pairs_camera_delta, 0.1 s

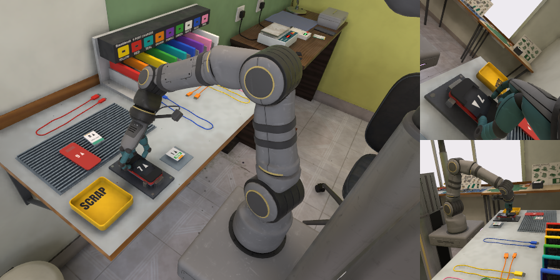R -191 60 725, -4 77 64, -56 51 -65, 27, tips 14 12 92, 13 66 92, 5 38 54. Base. Camera 586, 11 -73 -67

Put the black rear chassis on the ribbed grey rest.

position x=+1 y=-3 z=-4 grip=-15 thumb thumb_x=+0 thumb_y=+18 thumb_z=-6 index index_x=+3 index_y=-19 index_z=-7 middle middle_x=+0 middle_y=+0 middle_z=+0 | base forward=+0 left=+0 turn_left=+0.0
